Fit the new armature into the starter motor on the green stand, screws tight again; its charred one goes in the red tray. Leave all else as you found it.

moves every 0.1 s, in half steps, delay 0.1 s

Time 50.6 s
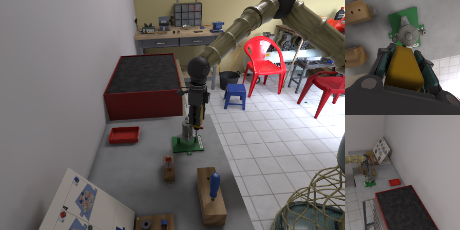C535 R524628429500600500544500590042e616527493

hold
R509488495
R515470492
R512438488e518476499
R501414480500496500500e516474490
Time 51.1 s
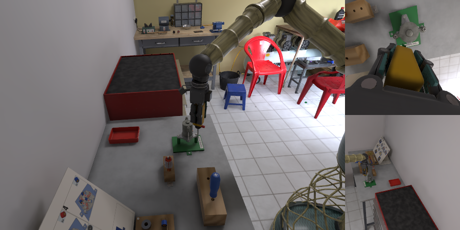C535 R526624428500600500544500590042e617525493

R491414456500490500500e502476472
R483428428500484500500e487484451
R481456402500476500500e470498433
R480478383500472500500e462508421
R491488377500472500500e462510419
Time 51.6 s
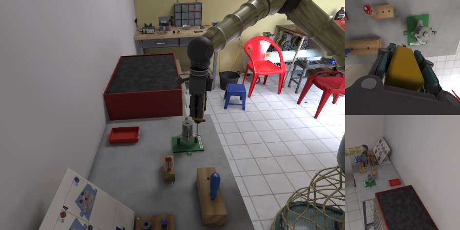C535 R523606410501600500529500596042e616521484

R505490377500472502500e469508426
R525492378500470502500e478502432
R534492386500472502500e485498439
R536498400498476500500
R528508423498482500500
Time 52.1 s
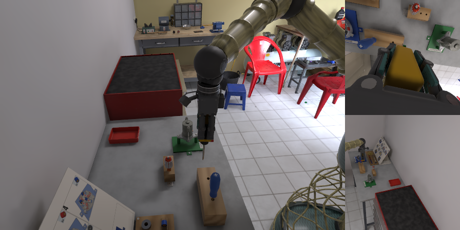C535 R528604375500600500501500600042e608522460

R517520454498488500500
R509528479500494500500
R503520496
hold
hold
